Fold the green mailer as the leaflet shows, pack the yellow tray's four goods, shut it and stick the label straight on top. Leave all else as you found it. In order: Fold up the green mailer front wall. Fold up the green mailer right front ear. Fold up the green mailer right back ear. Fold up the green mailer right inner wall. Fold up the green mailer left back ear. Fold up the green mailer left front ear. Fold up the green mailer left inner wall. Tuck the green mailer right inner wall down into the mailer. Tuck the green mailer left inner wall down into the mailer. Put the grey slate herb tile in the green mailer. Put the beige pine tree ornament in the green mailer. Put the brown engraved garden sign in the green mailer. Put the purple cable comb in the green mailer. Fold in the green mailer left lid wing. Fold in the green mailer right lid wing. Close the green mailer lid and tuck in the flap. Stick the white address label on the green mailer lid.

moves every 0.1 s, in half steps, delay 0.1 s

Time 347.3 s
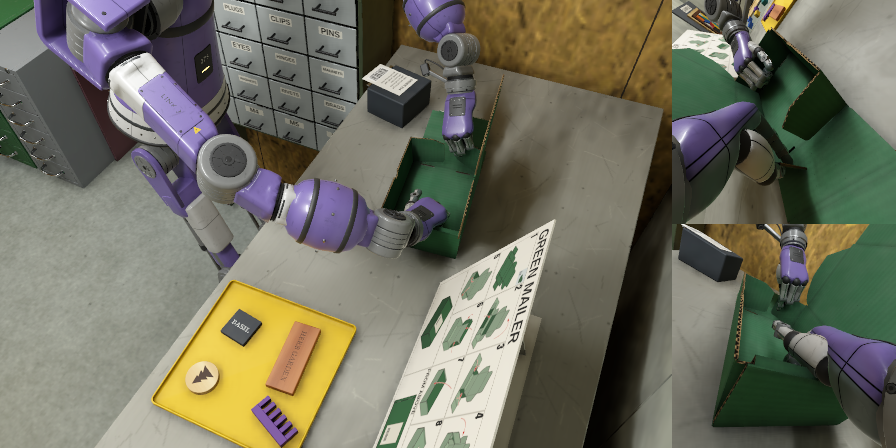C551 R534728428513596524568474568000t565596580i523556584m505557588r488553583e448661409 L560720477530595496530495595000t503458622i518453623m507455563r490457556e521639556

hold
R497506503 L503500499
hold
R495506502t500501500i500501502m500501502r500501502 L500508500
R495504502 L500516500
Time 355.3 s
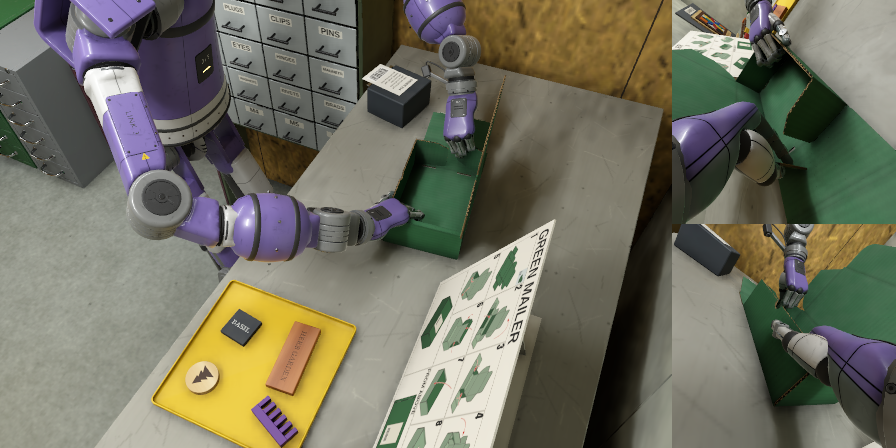C551 R521728428532593516574465557000t566595579i522553580m505556586r488562595e423662393 L561721477530595494529497595000t503458621i518454622m507455563r490457556e520641556

R495526498m500499498 L502506501
R495528498 L502504501
R495530498i500499499 L502502501
R493534497
hold
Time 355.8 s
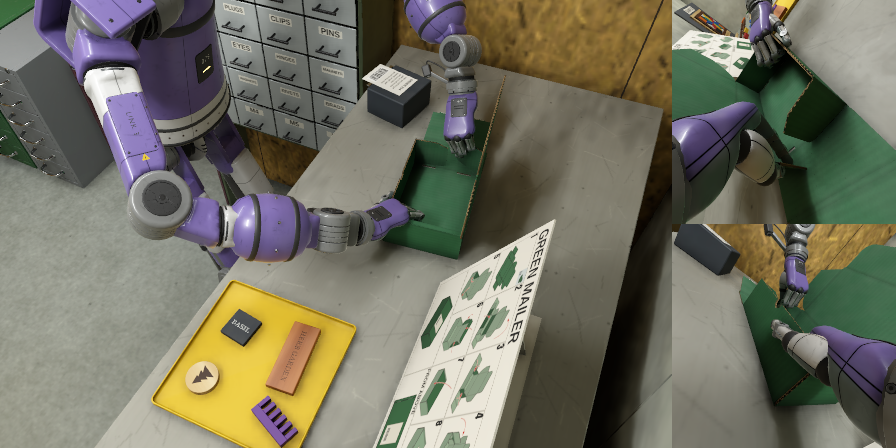C551 R521728428532593516574464557000t566594579i522553579m505556584r488562595e423663393 L561721477529595495530496595000t503458621i518453623m507455563r490457556e520640556

R493534497
hold
hold
hold
R503502497500500500500
hold
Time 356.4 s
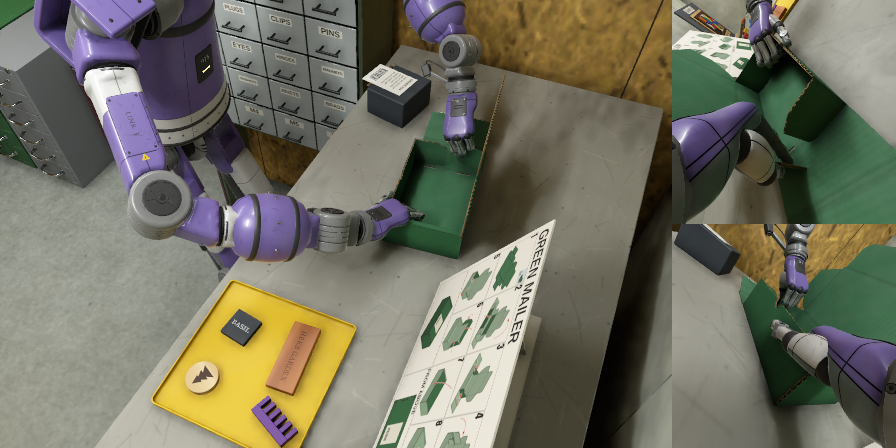C551 R521728428532593516574465558000t567594579i522553579m505556584r488562595e423663393 L560721477529595495530496595000t503458621i518453623m507455563r490457556e520640556

hold
Ri500500499
hold
R500500500500500500500
hold
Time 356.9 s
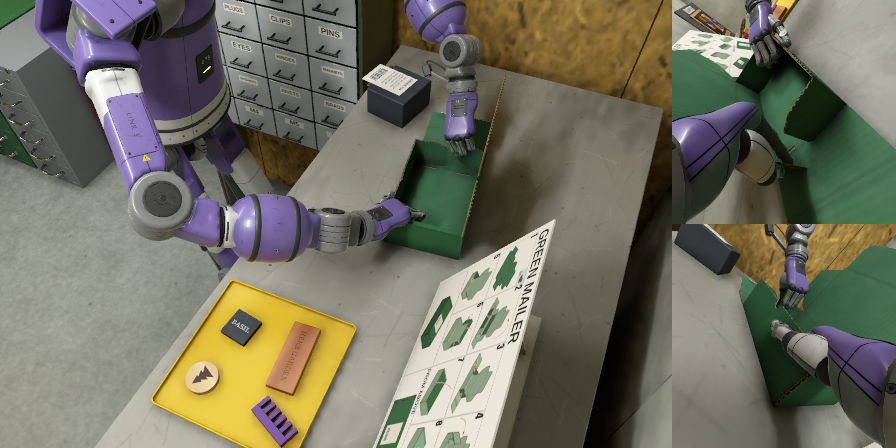C551 R522728427533593516573464558000t567594580i522552579m505556584r488561594e423663393 L561721477529595495530496595000t503458621i518453623m507455563r490457556e520640556

Rt498502500 L500504500
L500504500
hold
R496516500503502503500r500498498
R491534500505502504500t498501500i500502504m500501503r500495495
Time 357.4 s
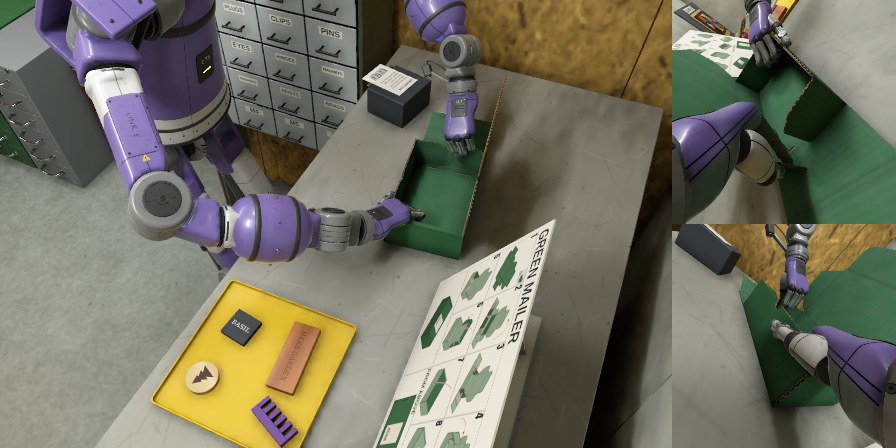C551 R522728427533593516573464558000t567594580i522552578m505556584r488561594e423663393 L561721477529595495530496595000t503458621i518453623m507455563r490457556e520640556

R489538499502502505500i500504506m500502505r500493494
Ri500505507m500502507r500495495
R490538498502502505500t497501500i500504506m500503506r500494494
Ri500503505m500503505
Rt495502500i500502504m500503503
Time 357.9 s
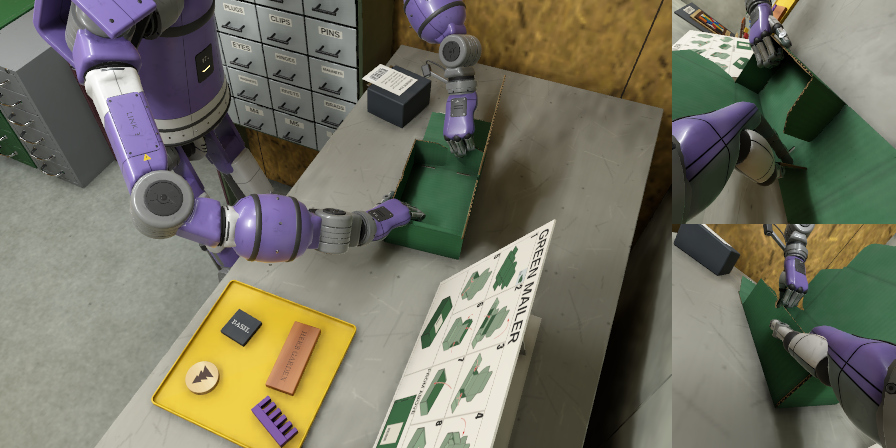C551 R522729428532593517574464557000t568594580i522558587m505559592r488560592e423664394 L560721477529595495530496595000t503458621i518453623m507455563r490457556e520640556

R488538497i500503504m500503504r499495496
Rt494503500
R488540497i500503503m500503503r500495497
Rm500502502r501496498
Rt494503500i500502502m500502503r501496499
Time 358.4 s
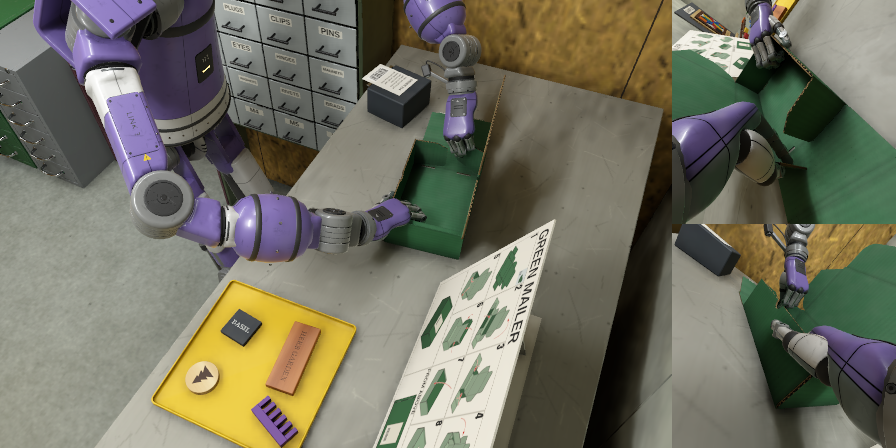C551 R521729428532593517573464558000t566594580i522562593m505563597r487560592e423664394 L560721477529595495530496595000t503458621i518453623m507455563r490457556e520640556

R490542498i500502502m500503503r500497501
Rt493504500m500502502r500498501
Ri500503503m500503503r500500503
Rt492504500r500501503
R490544498r500502503
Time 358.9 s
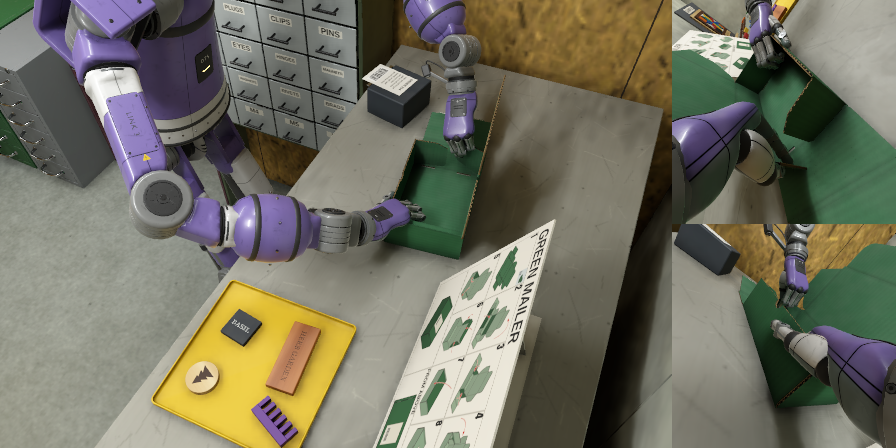C551 R521729428532593517574465558000t566595580i522565596m505567602r487560595e423664394 L560721477529595495530496595000t503458621i518453623m507455563r490457556e520640556

Rt491504500m500501500r500502502
Rr500502500
hold
Rt490504500
Rr500501500
Rt489504500
hold
Rt491504500i500498498m500497498r500498498
Rt496502500m500498498
Rt498501500i500498498m500498498r500498498
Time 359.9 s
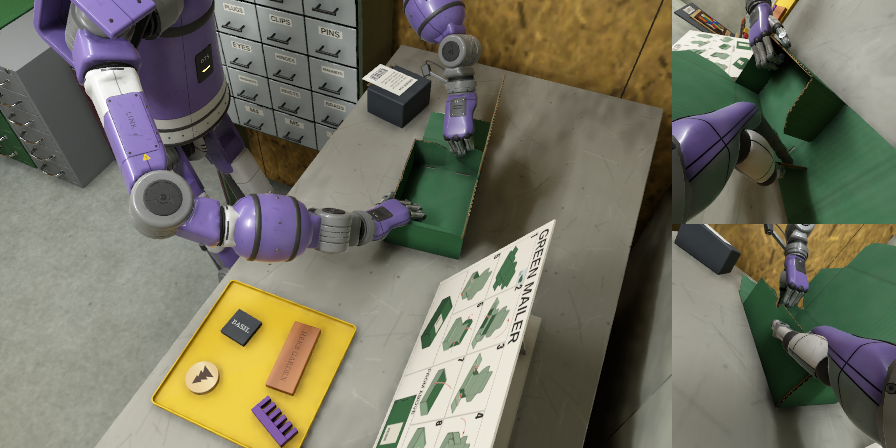C551 R521729427532593516574465558000t566595579i522566597m505568602r487563597e423664394 L560721477529595495530496595000t503458621i518453623m507455563r490457556e520640556

Ri500498498m500497498r500498498
Ri500497497m500497497r500497497
Ri500497497m500497497
Ri500497497m500497497
R491538500
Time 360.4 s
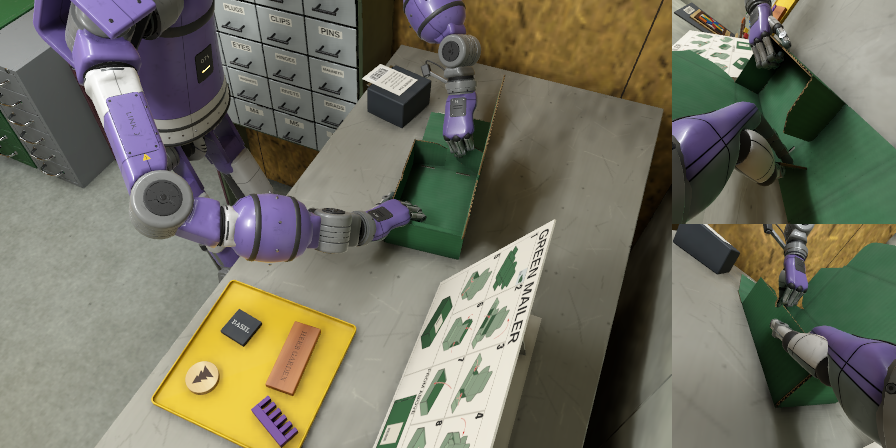C551 R522729427532593516574465557000t568594579i522562592m505563597r487561594e423664394 L560721477529595495530496595000t503458621i518453623m507455563r490457556e520640556

R491534500
R491528500i500499499m500499499
R492522498
R494516499 L505502498
R494512499 L505498498
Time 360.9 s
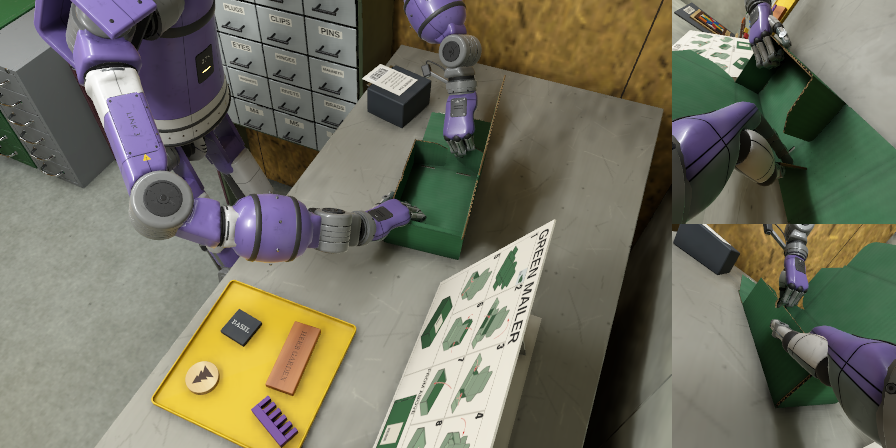C551 R521728427531594516574465557000t567594579i522559590m505561595r487561594e423663393 L560721477529595495530496595000t503458621i518453623m507455563r490457556e520640556

R494510499 L505496498
L504496500
Rr500499499
hold
hold
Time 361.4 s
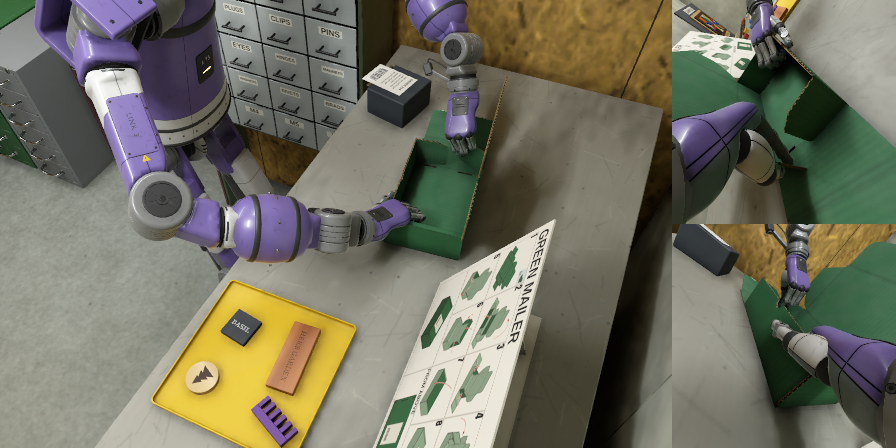C551 R521728427531594517574465557000t567594579i522559590m505560595r487561594e423663393 L561719476530595495530496595000t503457621i518454623m507455563r490457556e521640556

hold
Lt516467483
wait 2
L504504502504498502500
R497510501 L504504502505498504500
L503504499504500506500
L503506499504500506500
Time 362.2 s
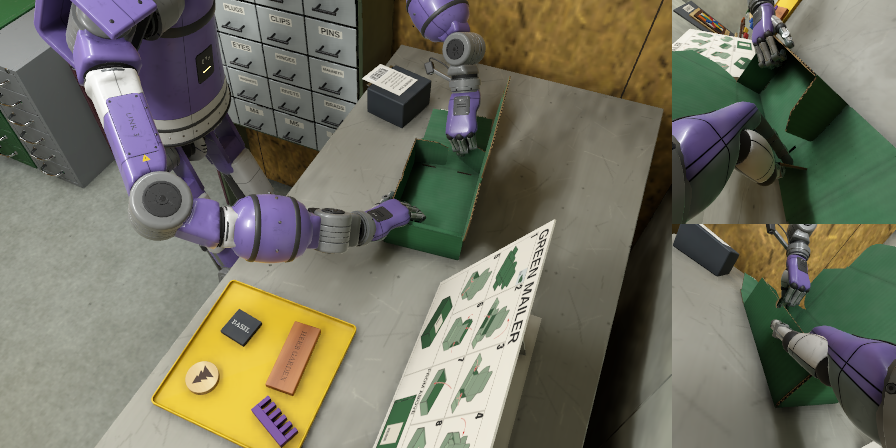C551 R521728427531594517574465557000t567594580i522559590m505560595r487561594e423663393 L561719477527596496530496595000t503458621i518453623m507455563r490457556e521640555

L502506501505500504500
L502506501505498504500i506527481
hold
L502504501504500502500
L502504501
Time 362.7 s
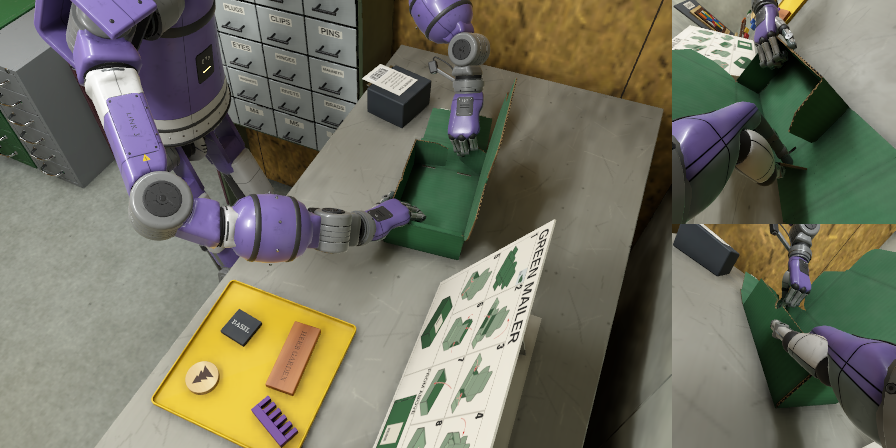C551 R521728427531594517574465557000t567594580i522559590m505560595r487561594e423663393 L561720477523597497530496595000t503458621i518453623m507455563r490457556e521641554

hold
hold
R496514498
R494518499
R494524499
R494528499t498501500
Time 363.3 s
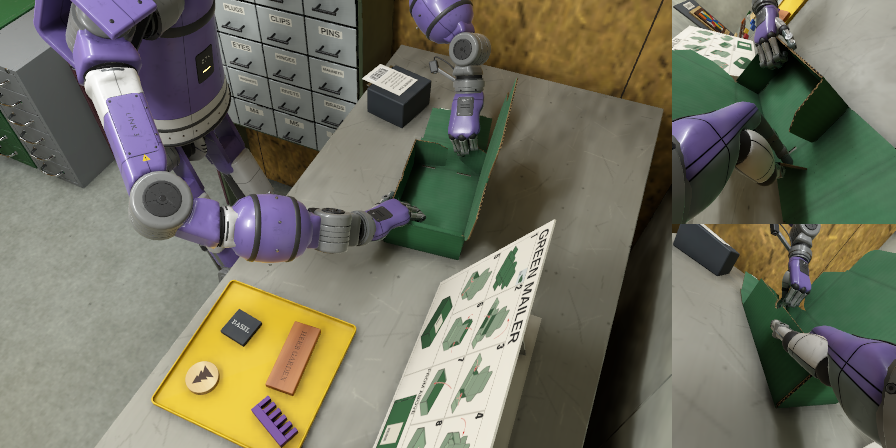C551 R521728428531594517574465557000t567594580i522559590m505560595r487561594e423663393 L561720477522597497530496595000t503458621i518453623m507455563r490457556e521641553

R494528499
R494530499i500502502m500502502
R492532498i500503503m500504503
R492534498i500504504m500505505r500500501
R492536498i500503503m500503503
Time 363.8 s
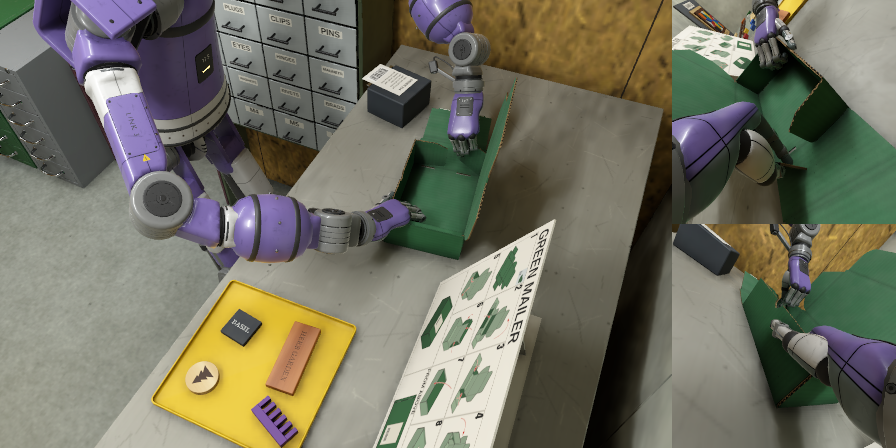C551 R521729428531593517574465557000t567594579i522561592m505563597r487561594e423664394 L561720477522598497530496595000t503458621i518453623m507455563r490457556e521641553

R492538498t497502501i500503503m500503503r501502503
R491540500t496502501
Rt495502501r500501501
Rt497501501
Rt495502501
hold
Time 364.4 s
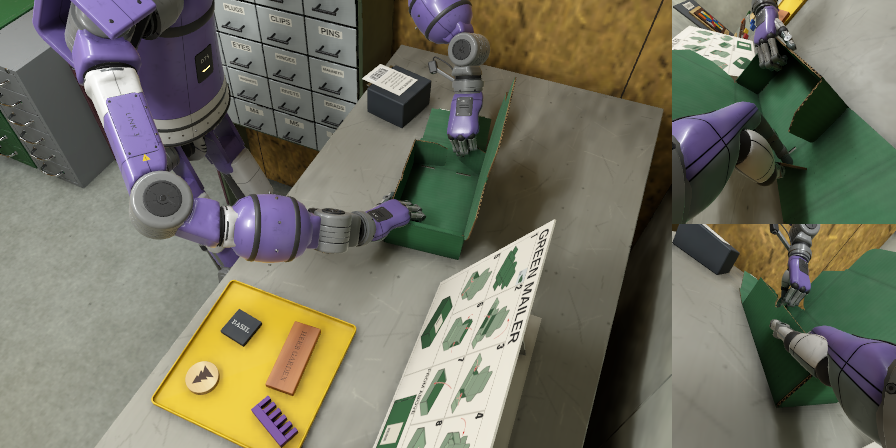C551 R521729427531593517574465557000t568594580i522565596m505567601r488562596e423664394 L561720477522597497530496595000t503458621i518453623m507455563r490457555e521641553

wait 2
Rt494502501 L503500497t508483494i503515492
L502498495503498497500t499500500i500501500
Rt493503500 L499492482504488491500t500501500i500499500
Rt492503500 L495486467502478486500t501501500i500498500
Rt492503500 L487486457499484482500t502501500i500498500
R491542500t492503500 L480492458498496481500t501501500i500498500e510462478
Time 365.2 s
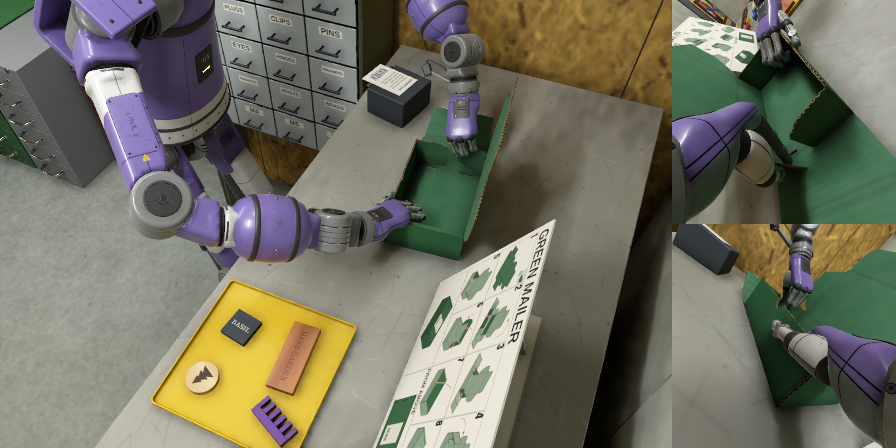C551 R521729427531593517574465557000t566595580i522565596m505567601r488562596e423664394 L560719474528596501522493597000t501461622i518451623m507455563r490457556e522637553

L476498456499506482500t506509501i499488501m500500502r500501504e510470474
L478502457499512482500t511515501i498480501m500501507r500503506e506484472
L484506453501514483500t513516501m500500505r500503507
Rt492504500 L495502449499514482500t508508501i499492501m500500503r500501505
L505506452500510485500t503501501i499499501m500500505r500500504
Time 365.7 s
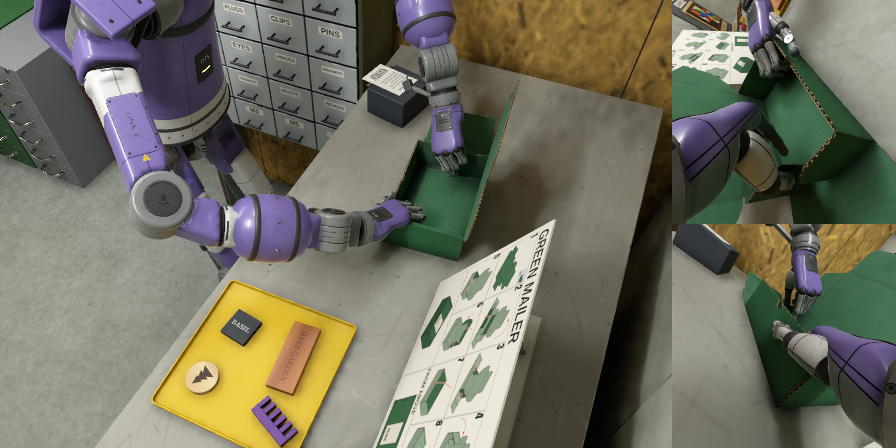C551 R521729427531593516574465557000t565595580i522565596m505567601r488562596e423664394 L555717463543590497525491596017t513476624i516432624m507456568r490460562e524631546

L513504453501508487500t501498501
L523504455t501497500m500501504
L529502460m500500502r500500501
L522502475t500497500
Lt499498500
